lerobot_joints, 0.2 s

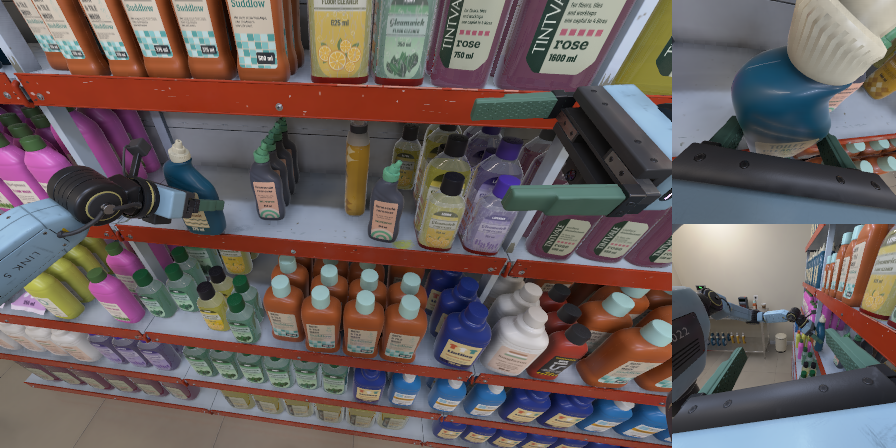R joints 38 27 -3 120 -67 79 -39, 362 -108 336, -4 100 -7, 97 6 24, 110. L joints 25 58 -21 106 -127 50 12, 560 358 95, 79 -22 -58, -27 -96 0, 85. Torso joints 502. Camera 105 11 451, 75 9 -65, 12 -99 0
{"right_j1.pos": 38.2, "right_j2.pos": 27.1, "right_j3.pos": -2.9, "right_j4.pos": 120.0, "right_j5.pos": -66.8, "right_j6.pos": 79.2, "right_j7.pos": -39.5, "right_grip.pos": 100, "left_j1.pos": 24.9, "left_j2.pos": 57.6, "left_j3.pos": -21.1, "left_j4.pos": 105.9, "left_j5.pos": -127.0, "left_j6.pos": 50.3, "left_j7.pos": 12.1, "left_grip.pos": 77, "t1.pos": 502.2}

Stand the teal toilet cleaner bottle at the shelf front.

{"right_j1.pos": 38.1, "right_j2.pos": 27.1, "right_j3.pos": -2.8, "right_j4.pos": 120.0, "right_j5.pos": -66.7, "right_j6.pos": 79.2, "right_j7.pos": -39.5, "right_grip.pos": 100, "left_j1.pos": 23.5, "left_j2.pos": 61.3, "left_j3.pos": -18.9, "left_j4.pos": 100.2, "left_j5.pos": -121.0, "left_j6.pos": 46.6, "left_j7.pos": 6.9, "left_grip.pos": 68, "t1.pos": 502.2}
